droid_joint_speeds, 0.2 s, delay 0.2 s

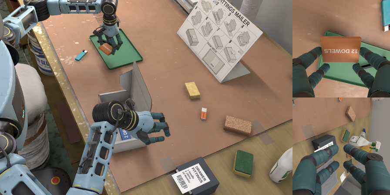R joints 83 65 -65 127 56 -80 59, 539 -223 259, 77 2 -64, 64 2 77, 8, tips 18 -12 131, 19 12 131, -19 12 131, -19 -12 131. L joints 74 66 -68 87 83 -96 -42, 503 401 103, 1 0 -100, -48 88 0, 65, tips 19 39 131, 19 -41 131, -19 -31 131, -19 31 131. Torso joints 638. Base. Camera 270 -739 1061, 24 62 -75, 96 -28 8

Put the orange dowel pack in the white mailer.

[0.00, 0.00, 0.00, 0.00, 0.00, 0.00, 0.00, 0.92, 0.000, 0.000, 0.000, 0.000, 0.000, 0.000, 0.000, 0.000, 0.000, 0.000, 0.000, 0.000, 0.14, -0.01, -0.22, 0.76, 0.10, 0.05, 1.89, 0.56, 0.000, -0.005, -0.002, 0.000, 0.008, 0.000, 0.000, 0.010, -0.002, 0.000, -0.010, -0.002, 0.000, 0.000, 0.000, 0.00]
